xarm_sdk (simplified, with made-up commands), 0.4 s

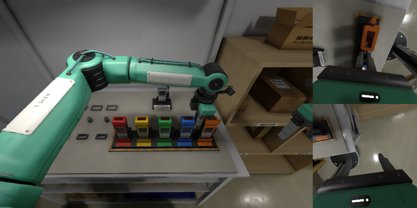R 403 -434 219, 0 -1 -100, 8 -100 1, 80. L 492 -144 159, -1 0 -100, -100 -8 1, 10. Base. Camera 138 3 570, 74 5 -68, 7 -100 0
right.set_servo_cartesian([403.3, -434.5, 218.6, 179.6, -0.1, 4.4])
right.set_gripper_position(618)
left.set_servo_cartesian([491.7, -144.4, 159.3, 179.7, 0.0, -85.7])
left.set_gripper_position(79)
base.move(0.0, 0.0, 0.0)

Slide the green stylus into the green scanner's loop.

right.set_servo_cartesian([403.2, -434.2, 218.7, 179.6, -0.1, 4.4])
left.set_servo_cartesian([491.5, -143.7, 154.6, 180.1, 0.1, -85.7])
left.set_gripper_position(187)
base.move(0.0, -0.1, 0.0)
